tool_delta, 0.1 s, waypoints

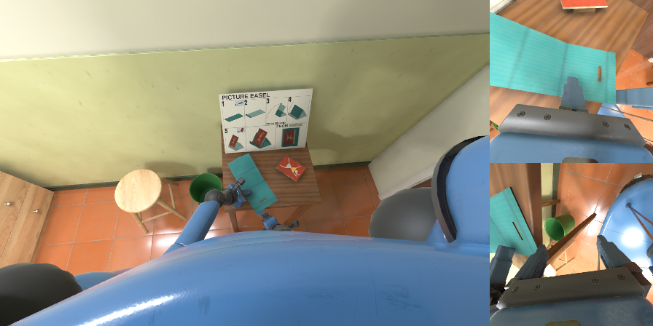R 93 964 178, -24 88 41, 45 48 -76, 94. L 19 921 306, 59 72 35, 51 0 -86, 0. Base. Camera 1701, 0 89 45, 100 0 0

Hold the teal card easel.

R502489491500500500501 L491504509499487500500 B500500500
